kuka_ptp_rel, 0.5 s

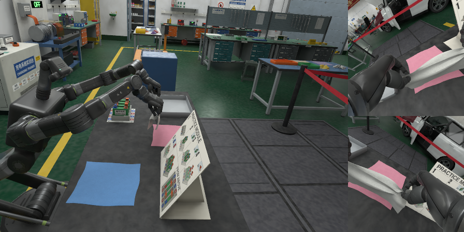R joints 134 24 -93 72 85 -71 55, 693 -76 996, 8 18 -98, 100 0 8, 0, tips 16 41 124, 17 56 125, 6 45 63, -11 43 55, -22 42 51. L joints 125 29 -76 74 74 -80 49, 693 123 1000, 8 -17 -98, -100 -1 -8, 0, tips 16 -40 123, 17 -55 124, 6 -45 63, -10 -43 56, -22 -42 51. Torso joints 103. Base. Camera 638 -1152 1513, 13 89 -44, 99 -10 8

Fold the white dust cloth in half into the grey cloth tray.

R: PTP_REL {A1 0.03, A2 0.12, A3 0.02, A4 0.15, A5 0.00, A6 -0.01, A7 0.03}
L: PTP_REL {A1 0.05, A2 -0.03, A3 -0.01, A4 0.08, A5 -0.02, A6 -0.06, A7 0.09}
SET_base({forward 35.0, left 131.5, turn_left -0.01})
